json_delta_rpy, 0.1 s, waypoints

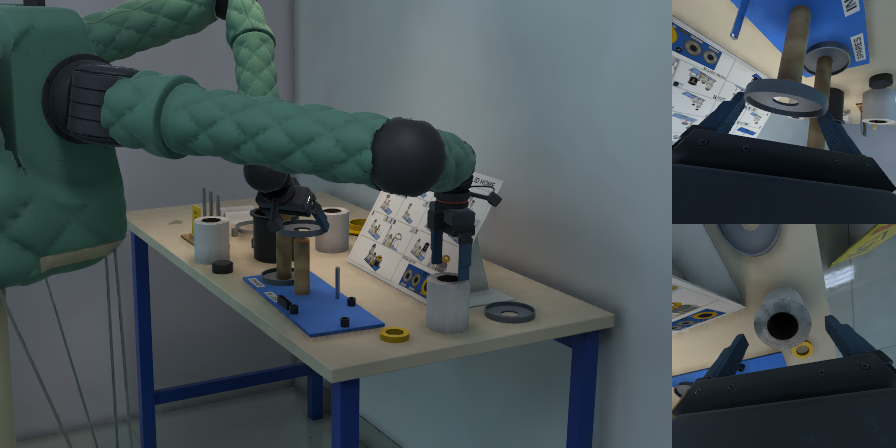R 686 -455 126, 0 0 -100, -32 -95 0, 108. L 570 -126 167, 66 32 -68, -44 90 0, 101. Base. Camera -720 -1828 697, 61 75 -24, 78 -63 0

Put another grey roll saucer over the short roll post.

{"right": {"position": {"x": 0.1, "y": -0.2, "z": -0.1}}, "left": {"position": {"x": -0.1, "y": -0.5, "z": -49.7}, "rotation": {"roll": 0.2, "pitch": 0.4, "yaw": 0.3}, "grip": 0.83}}
